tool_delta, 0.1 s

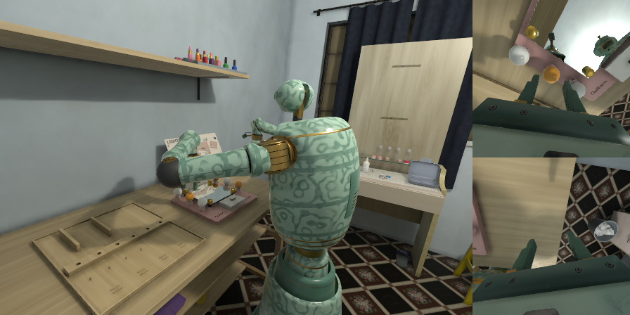R 138 356 1332, 0 100 1, 25 -1 97, 62. L -191 390 918, -1 100 0, 96 0 -28, 47. Base. Camera 500, 1 26 97, 100 -5 0

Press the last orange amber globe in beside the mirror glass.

R500500500 L495509464500500501506 B500500500
